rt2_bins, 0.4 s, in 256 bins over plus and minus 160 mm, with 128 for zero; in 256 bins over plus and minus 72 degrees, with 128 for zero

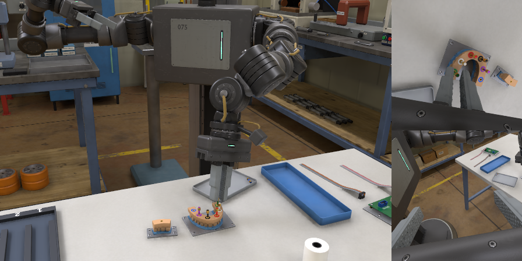R 379 -226 340, -8 90 -42, 99 13 10, 110. L 761 221 52, 34 -1 -94, 69 -68 26, 12. Camera 1464 377 480, -89 -26 -37, -28 96 0

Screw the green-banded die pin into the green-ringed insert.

0 128 128 128 128 128 128 0 128 129 128 124 128 139 245
